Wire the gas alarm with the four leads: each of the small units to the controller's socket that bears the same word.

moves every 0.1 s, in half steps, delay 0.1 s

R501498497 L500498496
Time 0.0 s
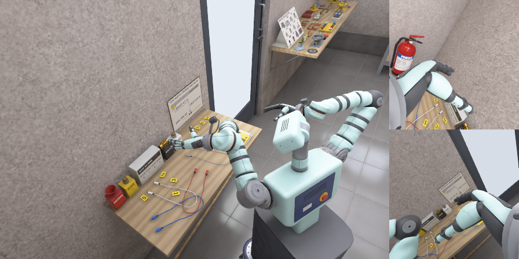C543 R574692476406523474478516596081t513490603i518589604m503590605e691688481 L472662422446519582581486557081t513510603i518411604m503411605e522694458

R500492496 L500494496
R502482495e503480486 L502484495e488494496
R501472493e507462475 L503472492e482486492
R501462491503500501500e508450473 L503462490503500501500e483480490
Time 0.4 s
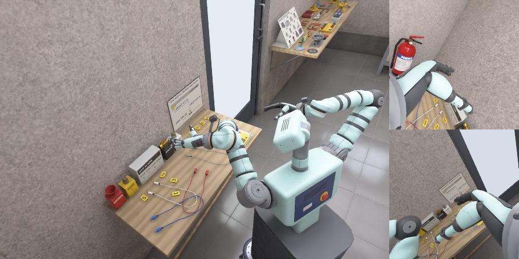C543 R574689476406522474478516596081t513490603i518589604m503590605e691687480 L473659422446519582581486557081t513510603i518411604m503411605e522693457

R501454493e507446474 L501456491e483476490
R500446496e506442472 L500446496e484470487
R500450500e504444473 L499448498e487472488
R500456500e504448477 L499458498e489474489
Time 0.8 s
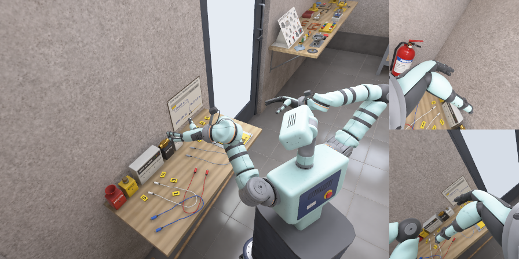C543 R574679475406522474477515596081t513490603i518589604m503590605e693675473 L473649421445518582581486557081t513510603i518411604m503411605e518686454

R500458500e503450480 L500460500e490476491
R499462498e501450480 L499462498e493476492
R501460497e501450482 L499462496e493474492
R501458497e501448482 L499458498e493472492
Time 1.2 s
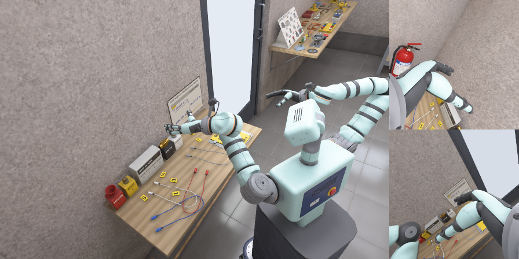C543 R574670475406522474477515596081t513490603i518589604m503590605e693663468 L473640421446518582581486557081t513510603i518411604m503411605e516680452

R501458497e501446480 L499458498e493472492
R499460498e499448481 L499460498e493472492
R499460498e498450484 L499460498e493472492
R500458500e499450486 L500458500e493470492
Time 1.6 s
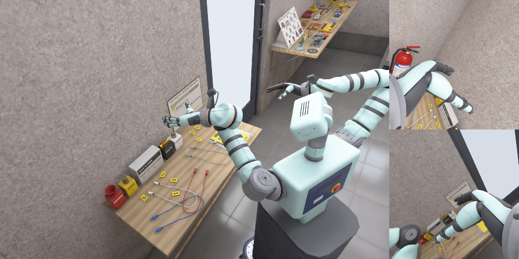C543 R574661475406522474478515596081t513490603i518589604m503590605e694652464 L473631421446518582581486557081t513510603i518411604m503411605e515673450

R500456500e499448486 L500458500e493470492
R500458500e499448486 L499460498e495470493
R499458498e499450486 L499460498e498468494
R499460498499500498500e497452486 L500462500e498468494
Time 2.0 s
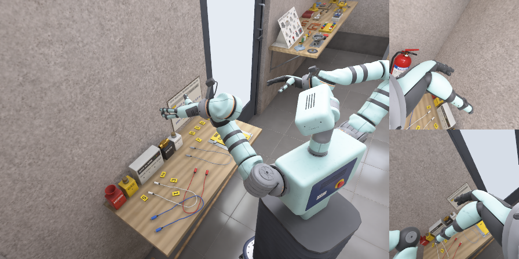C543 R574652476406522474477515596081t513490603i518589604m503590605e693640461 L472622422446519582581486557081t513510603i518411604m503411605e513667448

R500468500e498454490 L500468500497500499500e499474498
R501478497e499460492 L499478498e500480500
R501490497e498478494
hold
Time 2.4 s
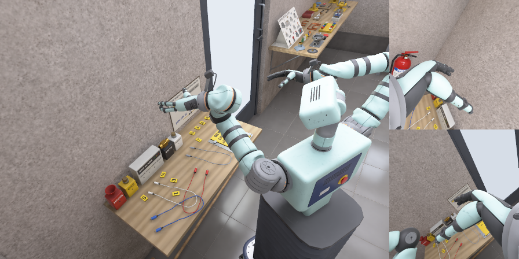C543 R574646476406523474478516596081t513490603i518589604m503590605e693629458 L472617422446520582581486557081t513510603i518411604m503411605e513661447

R499500498
R499496498 L501494497
hold
hold
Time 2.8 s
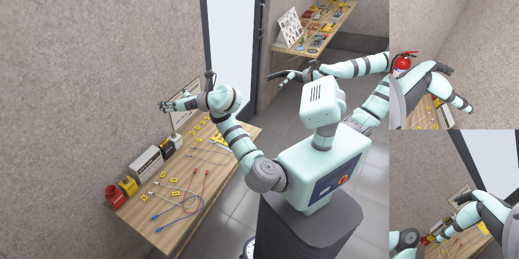C543 R574646476406523474478516596081t513490603i518589604m503590605e693630458 L472617422446520582581486557081t513510603i518411604m503411605e513661447

L500498494498498501500
L495506493489496500500
L491516488476490499500
L487524484462484498500
L483532479448478495500e480534499
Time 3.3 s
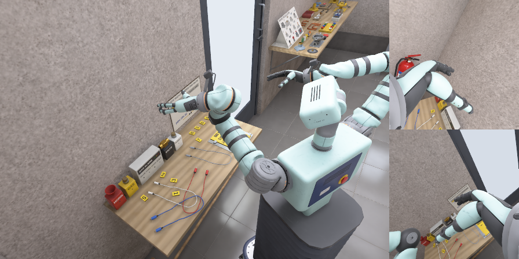C543 R574646476406523474478516596081t513490603i518589604m503590605e693630458 L471620420441531575577494563081t513510603i518411604m503411605e510664447

L483538468435472494500e477540496
L486538458423468490500e473550496
L491534450411462486500e468560491
L499526444399458484500e464570484
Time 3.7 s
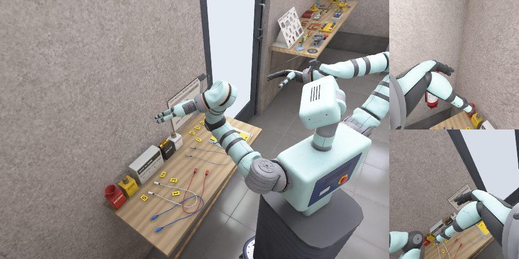C543 R574646476406523474478516596081t513490603i518589604m503590605e693630458 L467629413432561541565522573081t513510603i518411604m503410605e506672446

L511510442389452480500e461576477
L525490449380444475500e460580469
L541468468374438471500e464584465
L554450500366430467500e464590454
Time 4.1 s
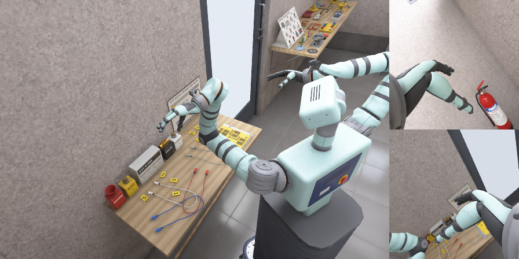C543 R574646476406523474478516596081t513490603i518589604m503590605e693630458 L470632399444570456547571553081t513510603i518411604m503410605e498688441

L564440541363420469500e466594442
L567442594362410471500e471596434
L564462651359400476500e476594423
L556502706357394488500e479594414
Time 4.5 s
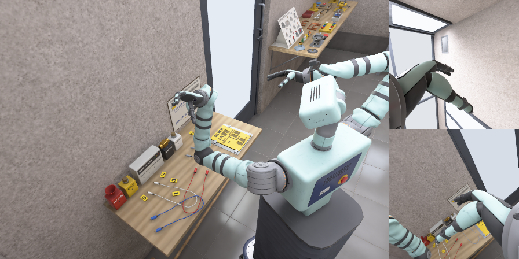C543 R574646476406523474478516596081t513490603i518589604m503590605e693629458 L487616412512478403556582489081t513510603i518411604m503410605e490714425

L542562746356394501500e485588403
L524636764356394517500e490580394
L508710753356402534500e495568390
L501764713361418547500e497552396
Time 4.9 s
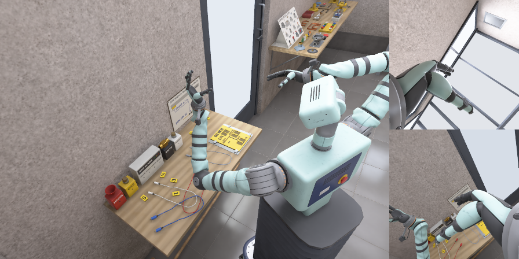C543 R574646476406523474478516596081t513490603i518589604m503590605e693630458 L496636470561421504575556465081t513510603i518411604m503410605e488731404

L504766651374442552500e492528410
L511722592390468548500
L516672550403486543500
L516636519414494539500e470468467
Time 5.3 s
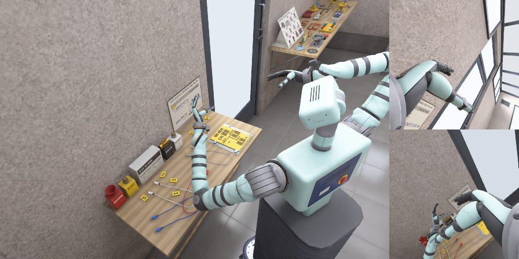C543 R573646476406523474478516596081t513490603i518589604m503590605e693630458 L498692503565486575572544446081t513510603i518411604m503410605e485733389

L509620496422496537500e473468474
L500614478427496538500e473466476
L490604465431496536500e475466480
L486592454438496533500e477466481
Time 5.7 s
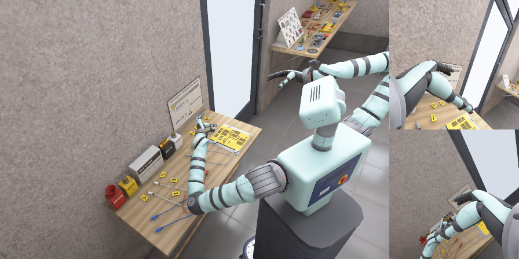C543 R574646476406523474478516596081t513490603i518589604m503590605e693630458 L499718502559540570565528429081t513510603i518411604m503410605e481729385

L481580447444496531500e480468482
L476568445449496529500e484472487
L478554444455498527500e487476488
L477542449462498524500e490478491
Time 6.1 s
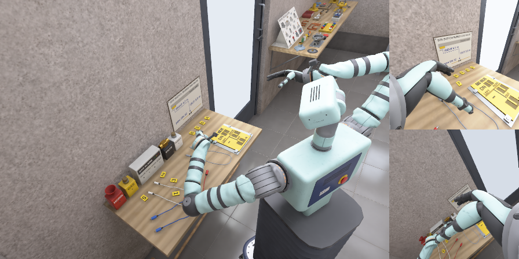C543 R573646476406523474478516596081t513490603i518589604m503590605e693630458 L494739491543578546563511423081t513510603i518411604m503410605e477723380

L480530456470498521500e491482493
L486520465476500516500e494486496
L490512474483500511500e495492498
L494504485490500506500
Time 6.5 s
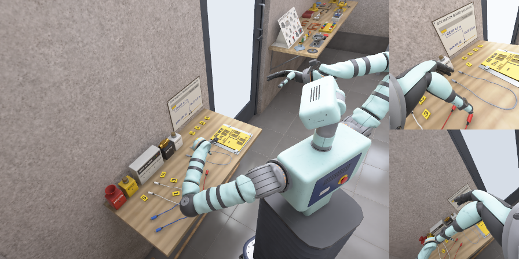C543 R573646476406523474478516596081t513490603i518589604m503590605e693630458 L489748480529592526563502422081t513510603i518411604m503410605e475719378

hold
hold
hold
hold
hold
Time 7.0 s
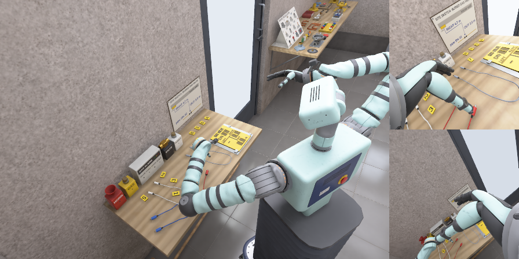C543 R573646476406523474478516596081t513490603i518589604m503590605e693630458 L488749478526594521563500422081t513510603i518411604m503410605e475718378

L504494499
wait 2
L503496497
Lm500503500
Li498500500m500520498
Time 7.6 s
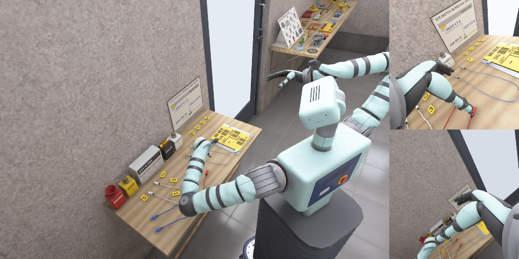C543 R573646476406523474478516596081t513490603i518589604m503590605e693630458 L488748478526594521563500422081t513510603i518411604m503410605e475718378

Li496500500m500543484
Li496500500m501547463
Li497500500m502531463
Lm502512475
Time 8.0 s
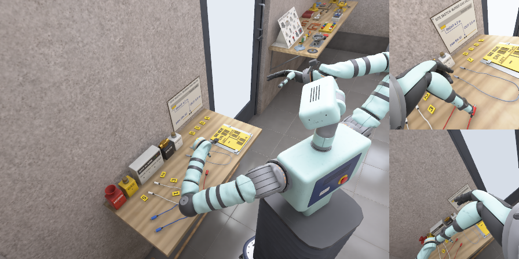C543 R573646476406523474478516596081t513490603i518589604m503590605e693630458 L488748478526594521563500422067t513510603i514411604m504452590e475718378

hold
Lm500501495
hold
B505501501
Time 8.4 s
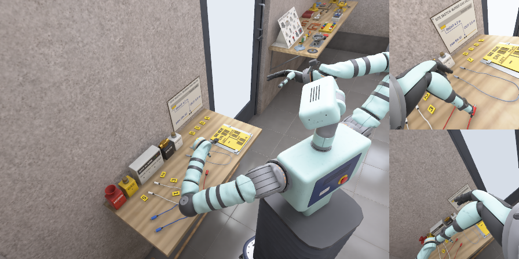C543 R573646476406523474478516596081t513490603i518589604m503590605e693630458 L488748478526594521563500422061t513511603i513411604m505463564e475718378

B517503503
B530505506
B541507508
R483504522497500499500 B550509510
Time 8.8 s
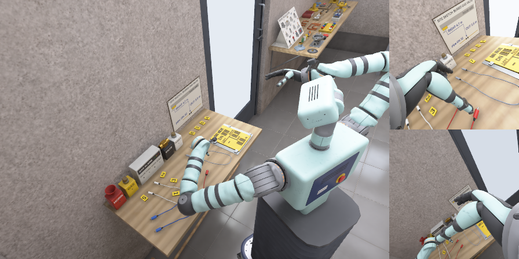C543 R571645478406523474477515596081t513490603i518589604m503590605e688630465 L485747480526594522564501423061t513511603i513411604m505463563e471718383

B556510511
B558510511
B556510511
B551509510
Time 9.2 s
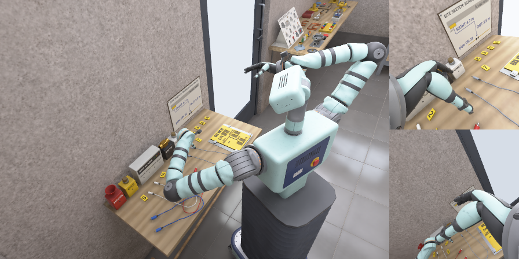C543 R549647500407523470474517595081t513490603i518589604m503590605e670630487 L464749498526594522566500425061t513511603i513411604m505463563e456718397

R511494488 B542508508
B532506506
B519503504
B507501501
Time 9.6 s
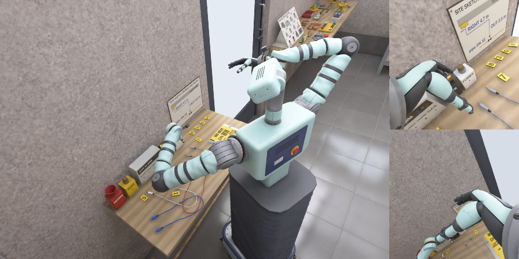C543 R533646515408523468471517594081t513490603i518589604m503590605e655630505 L448749510525594523568500427061t513511603i513411604m505463563e442718409

hold
hold
hold
hold
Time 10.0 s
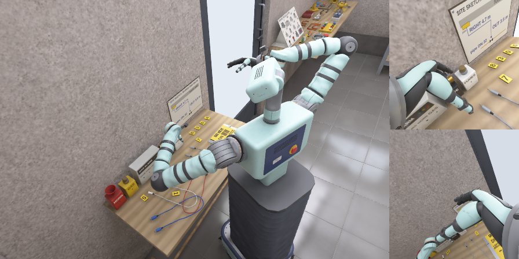C543 R535646513408523468471516594081t513490603i518589604m503590605e654630505 L449748509525594524568500427061t513511603i513411604m505463563e442718409

hold
hold
hold
hold
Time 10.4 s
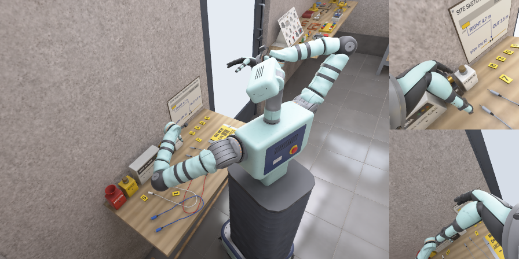C543 R534646515408523468471516594081t513490603i518589604m503590605e654630505 L448749511525594523568500427061t513511603i513411604m505463563e442718410

hold
L501498489500492500500t500496501i500503501
L495504485500484500500t500492501i500508501
L490508476502476499500t500489497i500511497
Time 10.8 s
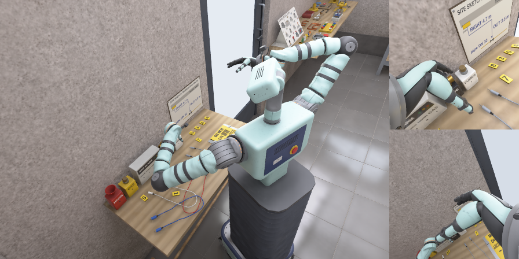C543 R534646514408523468471516594081t513490603i518589604m503590605e654630505 L449748509524594524570500429060t513510603i513412604m505463563e442718409

R500498500 L490508468502470499500t500488491i500513490
L490510461500464500500t500488487i500512486
L489510459500462500500t500490489i500510490
L490510461502462499500t500489493i500510495
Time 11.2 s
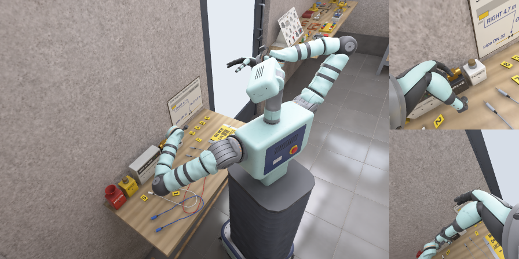C543 R534646515408523468471516594081t513490603i518589604m503590605e654630505 L445751502518594530586500449034t513493595i513430594m505463563e444720403

L490510461502464499500t501490497i501510499
L490512461500464500500t501494499i501505500
L490512461500462500500i500504500
L488512462502462499500
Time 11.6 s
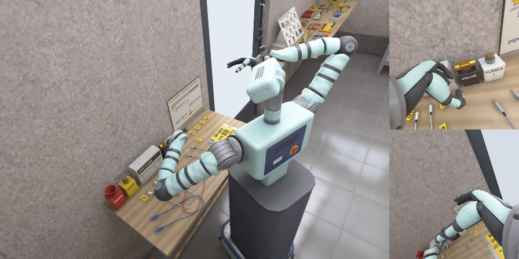C543 R534646514408523468471516594081t513490603i518589604m503590605e654630505 L443754494510593535596500472019t514483590i514440592m505463563e446723400

L488510462503462501500i500501500
L490510463501462502500t500498500
L490512463500464500500t499500500i500502500
L490512463500464500500t500495499i501507498m500500498e532544496
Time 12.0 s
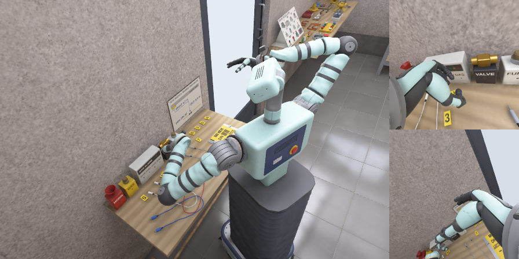C543 R534646514408523468471516594081t513490603i518589604m503590605e654630505 L439757485498592538600500505017t514482591i514441592m505463563e451729397

L488510464501462502500t500499500i500502500m500500499e553568502
L488510464503462501500t500499500i500498500m500500501e569578507
L490512463503462501500m500500501e578576513
L490514463501462502500e580570521
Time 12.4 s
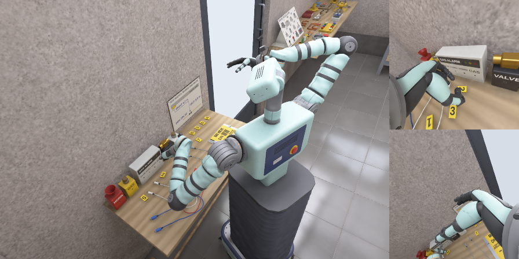C543 R534646514408523468471516594081t513490603i518589604m503590605e654630505 L436760477487592538594499533014t514480590i514443591m505464562e465744397

L488514464501462502500e580562527
L488514464501462502500e577554532
L489516466501462502500e574544535
L487518466499462503500e569534539
